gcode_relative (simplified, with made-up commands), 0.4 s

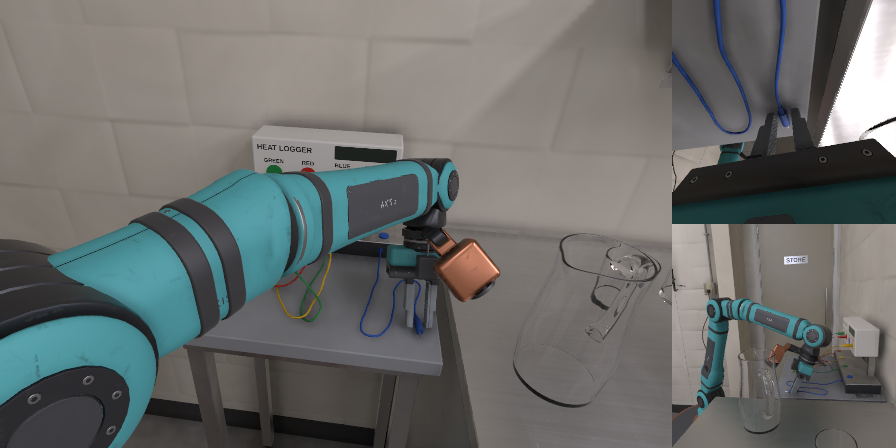R 730 -144 916, -36 -19 -91, 47 -88 0, 21. Camera 228 -247 1374, 77 40 -50, 48 -88 3

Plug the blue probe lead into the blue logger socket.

G91 G1 X0.2 Y0.2 Z-0.5 A0.0 B0.0 C0.0 S0.0
